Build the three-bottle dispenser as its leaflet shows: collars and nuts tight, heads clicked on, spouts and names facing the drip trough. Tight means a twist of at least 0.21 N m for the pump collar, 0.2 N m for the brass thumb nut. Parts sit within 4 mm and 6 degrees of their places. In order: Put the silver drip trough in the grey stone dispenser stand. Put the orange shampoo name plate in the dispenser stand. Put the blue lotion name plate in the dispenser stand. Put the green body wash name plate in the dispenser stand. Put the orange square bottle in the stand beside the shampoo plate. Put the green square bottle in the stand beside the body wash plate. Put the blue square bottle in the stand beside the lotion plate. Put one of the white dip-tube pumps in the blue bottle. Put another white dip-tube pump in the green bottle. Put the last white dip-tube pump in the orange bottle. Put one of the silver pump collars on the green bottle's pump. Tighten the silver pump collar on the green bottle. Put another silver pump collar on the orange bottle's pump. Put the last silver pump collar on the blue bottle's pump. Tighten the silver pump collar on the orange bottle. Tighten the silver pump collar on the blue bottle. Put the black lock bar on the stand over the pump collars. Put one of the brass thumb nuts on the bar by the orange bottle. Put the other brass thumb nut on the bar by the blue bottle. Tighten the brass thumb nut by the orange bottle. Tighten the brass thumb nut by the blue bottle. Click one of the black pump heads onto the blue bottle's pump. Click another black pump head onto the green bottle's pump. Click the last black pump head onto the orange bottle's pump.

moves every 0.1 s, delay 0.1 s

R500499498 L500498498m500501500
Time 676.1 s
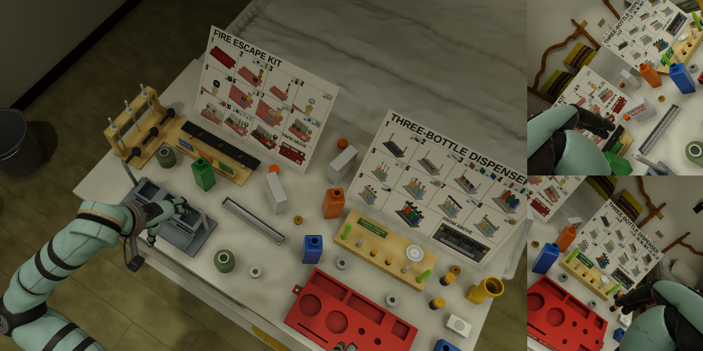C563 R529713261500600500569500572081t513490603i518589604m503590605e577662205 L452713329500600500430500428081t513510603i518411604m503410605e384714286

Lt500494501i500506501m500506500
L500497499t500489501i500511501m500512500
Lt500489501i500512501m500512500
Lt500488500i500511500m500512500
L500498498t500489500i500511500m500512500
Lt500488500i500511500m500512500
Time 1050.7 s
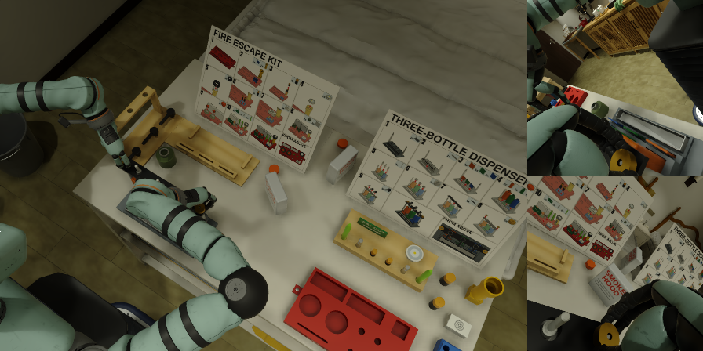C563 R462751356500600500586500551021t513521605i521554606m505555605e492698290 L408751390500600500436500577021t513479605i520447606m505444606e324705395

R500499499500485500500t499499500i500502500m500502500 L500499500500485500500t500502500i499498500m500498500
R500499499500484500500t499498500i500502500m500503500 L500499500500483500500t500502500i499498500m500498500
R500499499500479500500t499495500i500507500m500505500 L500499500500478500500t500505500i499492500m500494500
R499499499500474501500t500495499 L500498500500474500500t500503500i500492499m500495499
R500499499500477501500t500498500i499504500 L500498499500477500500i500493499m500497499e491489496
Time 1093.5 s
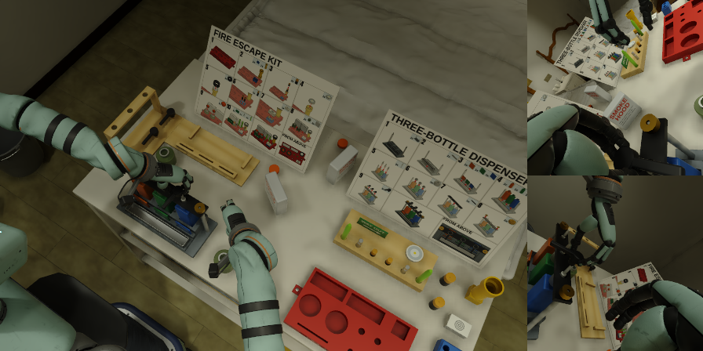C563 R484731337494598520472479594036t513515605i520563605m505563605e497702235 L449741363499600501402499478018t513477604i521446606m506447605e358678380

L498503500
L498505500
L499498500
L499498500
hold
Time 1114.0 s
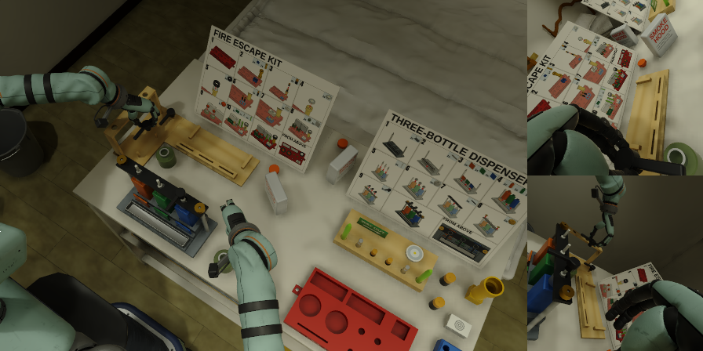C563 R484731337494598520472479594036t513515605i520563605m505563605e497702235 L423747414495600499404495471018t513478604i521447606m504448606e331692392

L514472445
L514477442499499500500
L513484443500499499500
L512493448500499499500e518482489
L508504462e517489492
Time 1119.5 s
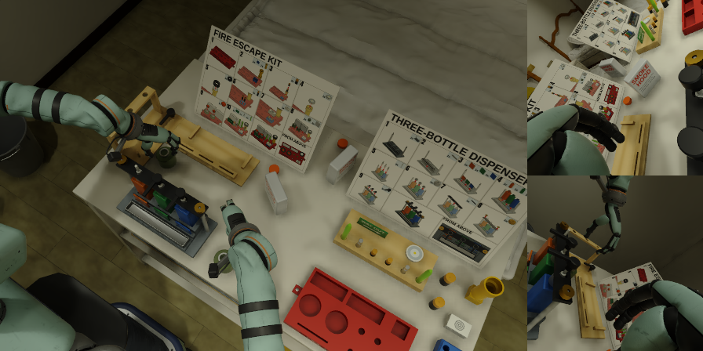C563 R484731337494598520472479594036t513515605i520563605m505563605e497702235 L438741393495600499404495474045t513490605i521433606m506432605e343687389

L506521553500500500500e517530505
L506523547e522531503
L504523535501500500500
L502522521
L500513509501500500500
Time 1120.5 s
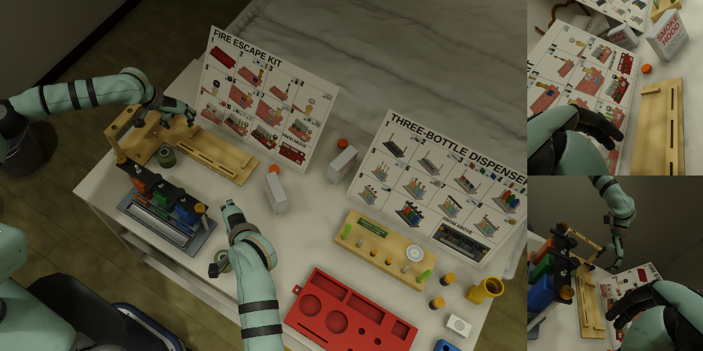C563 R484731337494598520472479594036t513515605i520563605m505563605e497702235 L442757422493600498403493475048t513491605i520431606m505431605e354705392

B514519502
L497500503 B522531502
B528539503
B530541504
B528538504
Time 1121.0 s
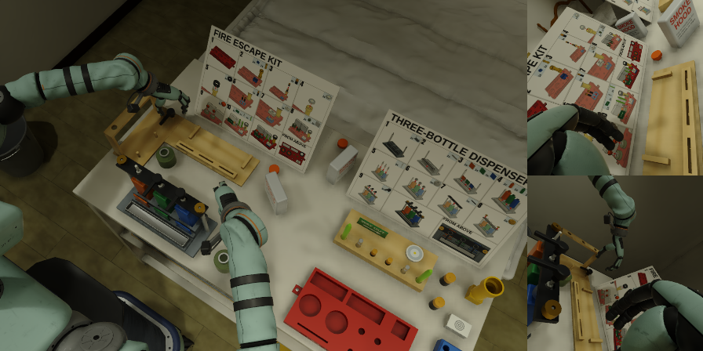C563 R476731356494598520471479593036t513515605i520563605m505563605e491702256 L434758441494600498404493474048t513491605i520431606m505431605e345706411

B522530503
B513518502
hold
hold
hold
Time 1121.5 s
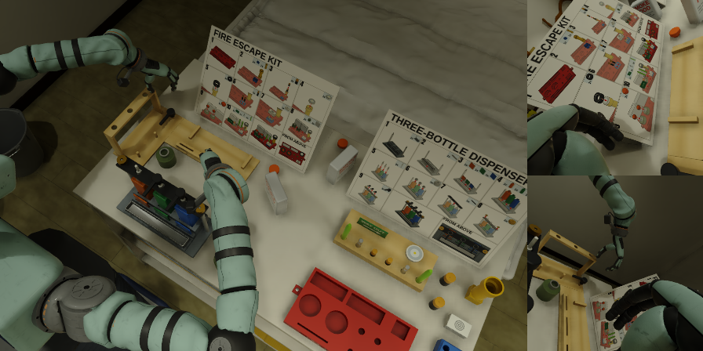C563 R470731370494598520470479593036t513515605i520563605m505563605e486701266 L427757454494600498404494473048t513491605i520431606m505431605e340705421

hold
hold
hold
hold
hold
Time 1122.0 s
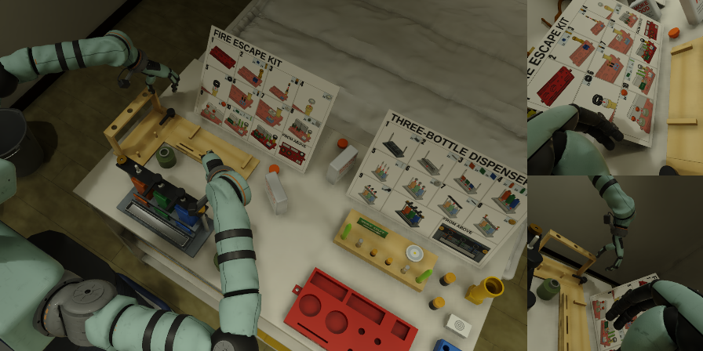C563 R471731369494598520470479593036t513515605i520563605m505563605e487702266 L428757453493600498404493473048t513491605i520431606m505431605e340705421

hold
hold
L499486500
L499476499
L499492498
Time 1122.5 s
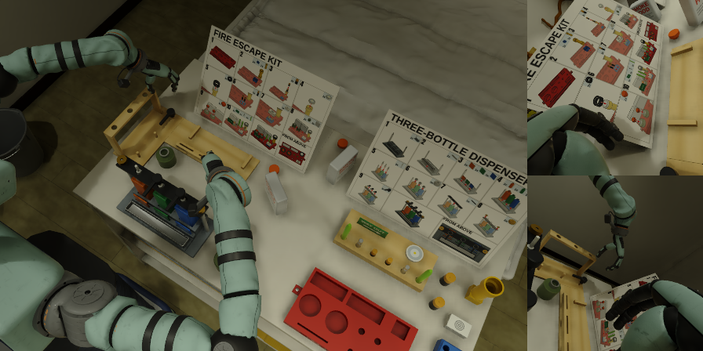C563 R471731369494598520470479593036t513515605i520563605m505563605e487702266 L428755453493600498404493473048t513491605i520431606m505431605e341704421

L500516499500501500500
L500537500
L499547500
L498542499
L498531499e505516499
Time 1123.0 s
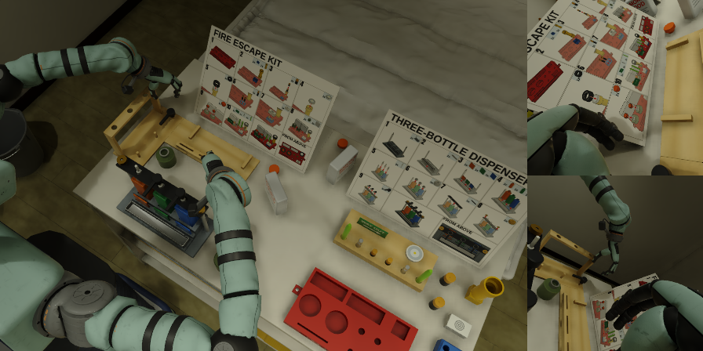C563 R471731369494598520470479593036t513515605i520563605m505563605e487702266 L429769453493600498404493474048t513491605i520431606m505431605e342713421

L498516498
hold
hold
hold
hold
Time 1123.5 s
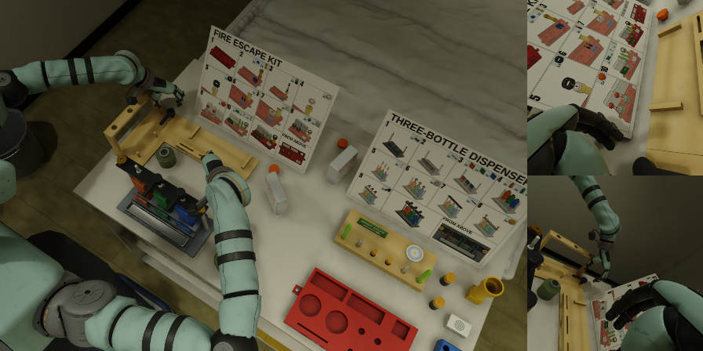C563 R471731369494598520470479593036t513515605i520563605m505563605e487702266 L429775453493600498404493474048t513491605i520431606m505431605e342715421

hold
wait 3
L498506500t500494500i500505500m500505500
L498513500
L498516499i500505500m500505500
L498514499500500500500t500496500i499506500m500505500
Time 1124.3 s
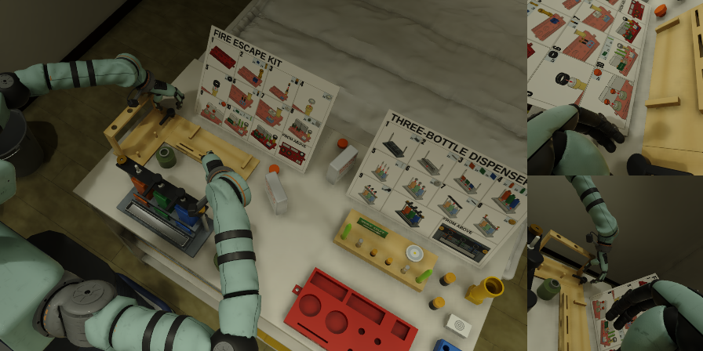C563 R471731369494598520470479593036t513515605i520563605m505563605e487702266 L428779453493600498404493474039t513487605i520435606m505435605e342717421

L498511499t500496500i500506500m500505500
L498508499t500496500i500507500m500505500
L499503499t499496500i500507500m500505500
Lt499495500i500507500m500505500
Lt500495500i500507500m500505500
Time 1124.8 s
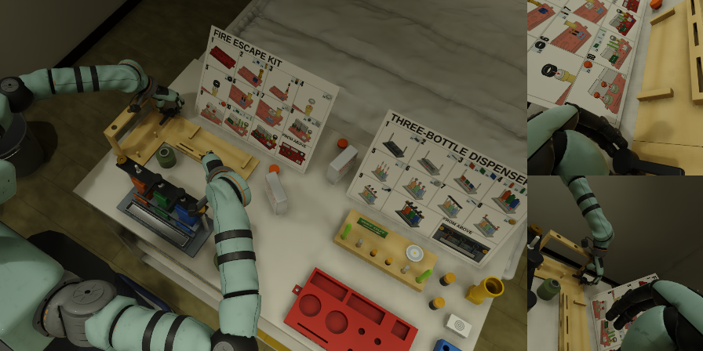C563 R471731369494598520470479593036t513515605i520563605m505563605e487702266 L429785453493600498404493474026t513482605i520444606m505442605e343721421

Lt500495500i500502500m500505500
Lt500499500i499501499m500505500
Lt501493499i499507498m500503499
Lt502482494i498513496m500507496
Lt502477492i498515495m500509495
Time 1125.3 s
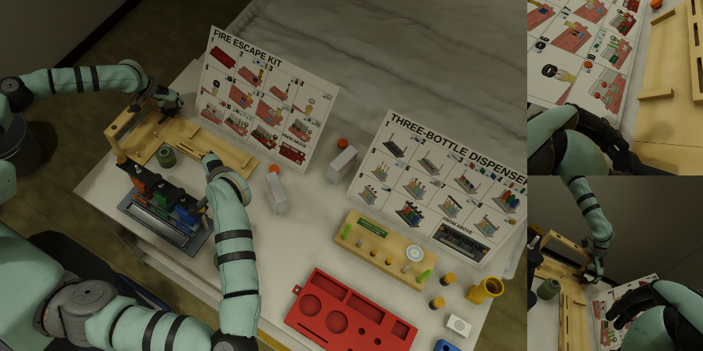C563 R471731369494598520470479593036t513515605i520563605m505563605e487702266 L429785453493600498404493474020t513479605i521447606m505446605e343721421

hold
Lt502478493m500510496
L498497499i497515495m499511495
L498488499t503477492m499512495
L498477498
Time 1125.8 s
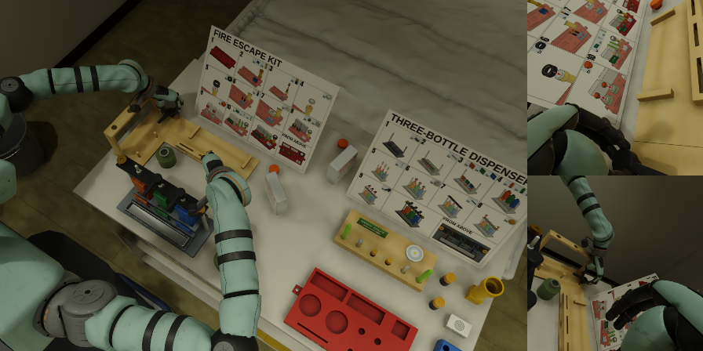C563 R471731369494598520470479593036t513515605i520563605m505563605e487702266 L429784453493600498404493474018t512477604i522448606m505446605e343721421

L497467492t504475491i496515495m500512495
L495461483
L493458470500499500500t504473489i495515494m500513494e485464501
L492460457t505470488i495517493m499514493
L490463450499499500500
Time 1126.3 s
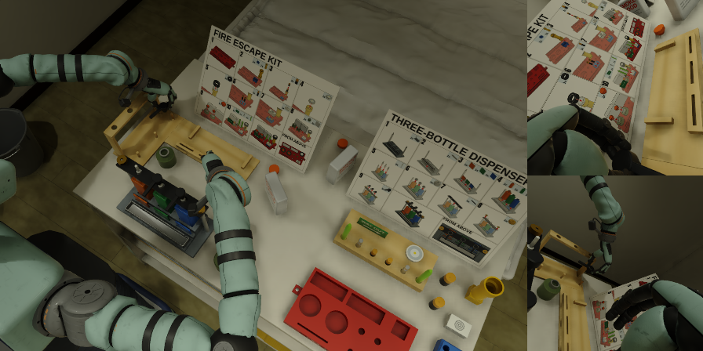C563 R471731369493598520470479593036t513515605i520563605m505563605e487702266 L426763441494600499404494473018t512477604i521448606m506446605e335702422

L489466448499499500500t505471488
L489469447
L490471445499499500500e494467489
L489473444
L489475443
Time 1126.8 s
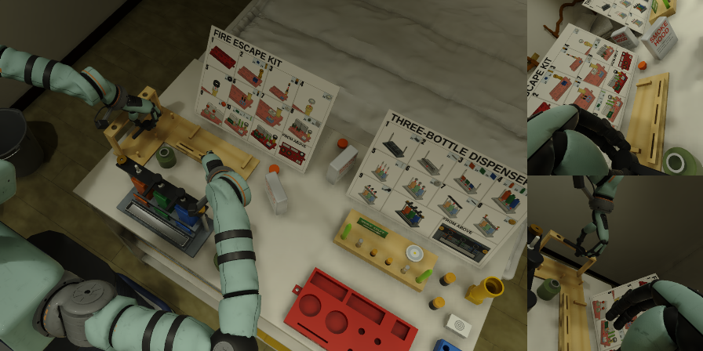C563 R471731369493598520470479593036t513515605i520563605m505563605e487702266 L421748414495600499404495471018t512477604i521449606m505446605e330687418

L489477444499500500500
L489480447500499500500
L491487456
L493495467499499500500
L496498482
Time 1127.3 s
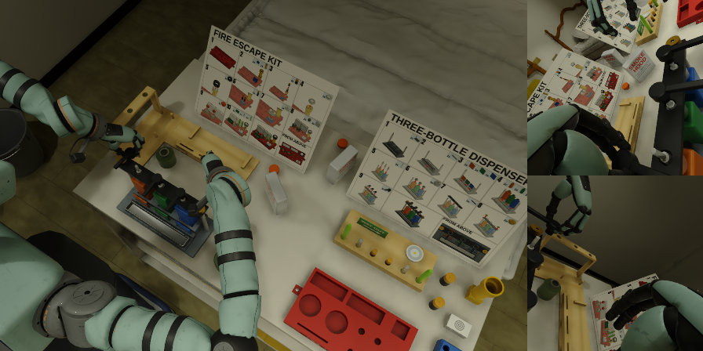C563 R471731369494598520470479593036t513515605i520563605m505563605e487702266 L417739387495600499405496469018t512477604i521449606m505446605e330673410

hold
hold
hold
hold
L500498498500499500500
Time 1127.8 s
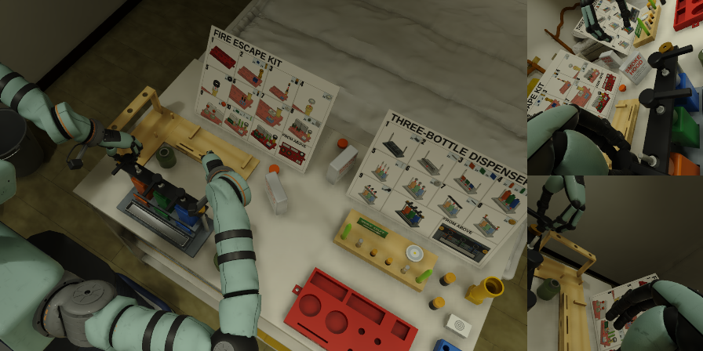C563 R471731369494598520470479593036t513515605i520563605m505563605e487702266 L416739385495600499405495469018t512477604i521449606m505446605e331671409

L502498498500498499500
L503499498500498499500
L503499498500498499500t506471488
L503499498499498499500
L503499498499498499500
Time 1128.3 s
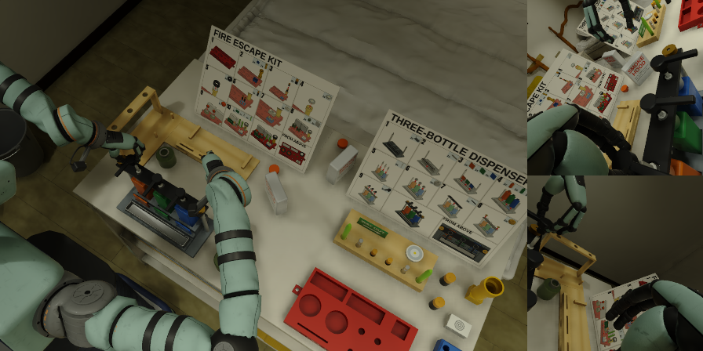C563 R471731369494598520470479593036t513515605i520563605m505563605e487702266 L418739384497600498406496466018t512477604i521448606m505446605e333671408

L501500499
L499502499
L498503499
L498503500
L499503500
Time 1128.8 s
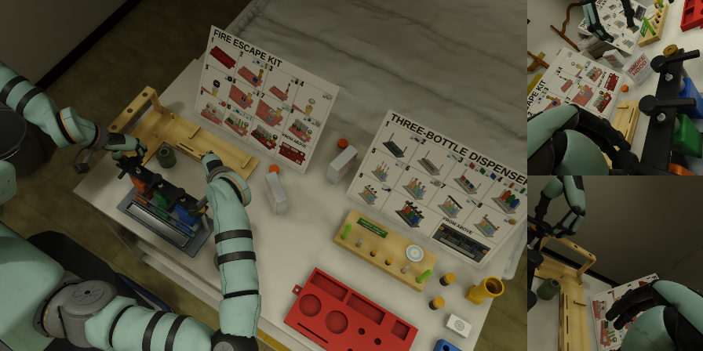C563 R471731369494598520470479593036t513515605i520563605m505563605e487702267 L419740384497600498407496465018t513477604i521448606m505446605e335671408

L499503499
L498503499
L498504500
L498499500
hold
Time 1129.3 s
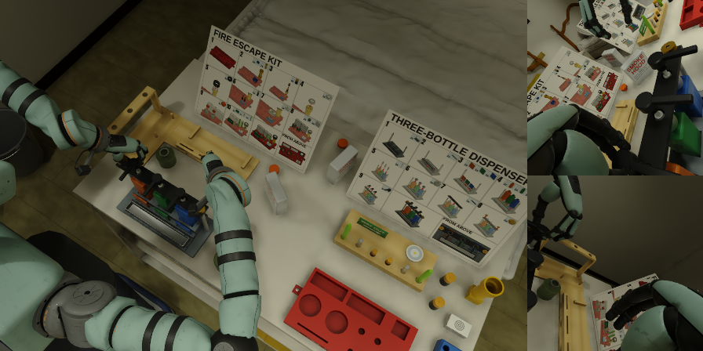C563 R471731369494598520470479593036t513515605i520563605m505563605e487702267 L419742383497600498407496465018t513477604i521448606m505446605e335672409

L499497500
hold
hold
hold
L499499500
L499502500
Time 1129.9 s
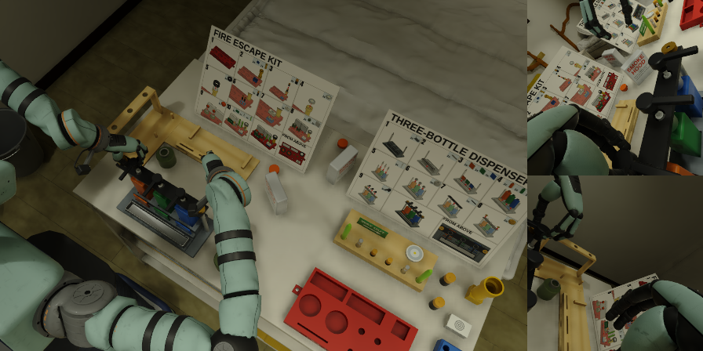C563 R471731369494598520470479593036t513515605i520563605m505563605e487702266 L419742384497600497407496465018t513477604i521448606m505446605e335672409

L498504500
L498506499
L498508500
L498508500
L498508500
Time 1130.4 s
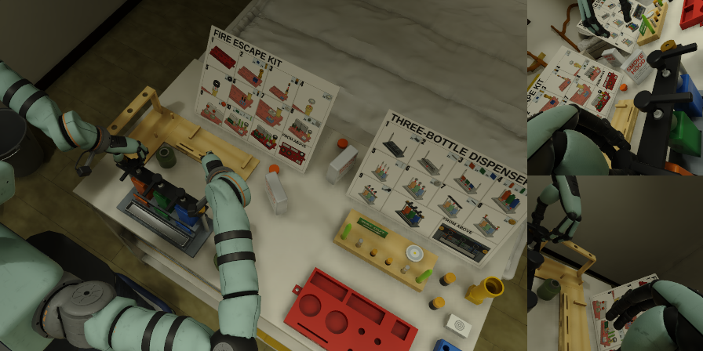C563 R471731369494598520470479593036t513515605i520563605m505563605e487702267 L419744384498600498407497465018t513477604i521448606m505446605e336673409

hold
L498503500
L498500500
L498498500
L498498499
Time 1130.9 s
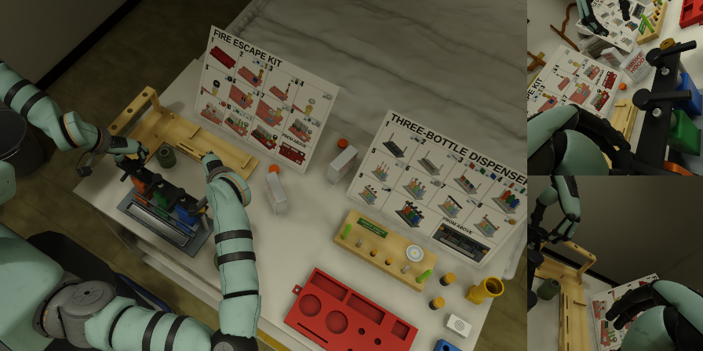C563 R471731369494598520470479593036t513515605i520563605m505563605e487702267 L419744384497600498407497465018t513477604i521448606m505446605e336673409

L498498499
Lt503471488i496518492m500513494
hold
Lt502477492i496514495m500510496
Lt501492498i498504499m499504499
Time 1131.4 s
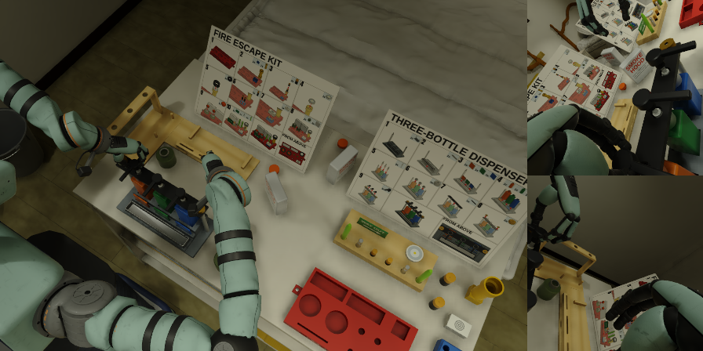C563 R471731369494598520470479593036t513515605i520563605m505563605e487702266 L419744384497600498407496465018t513477604i522449606m505446605e336673409

Lt501501500i499499500m499500500
Lt501501500i500499500m500499500
Lt501502500i500498500m500498500
Li500498500m500497500
Lt500505499i500494499m500494499
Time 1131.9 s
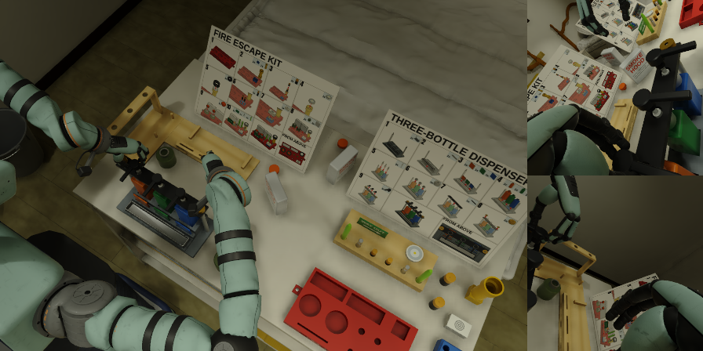C563 R471731369494598520470479593036t513515605i520563605m505563605e487702266 L419744384497600498407496465023t513480605i521446606m505444605e336673409

Lt500507500i499489499m500491500
Lt500505500i499492499m501494500
Lt500502500m501498500
hold
Lt500499500
L499497500i500501500
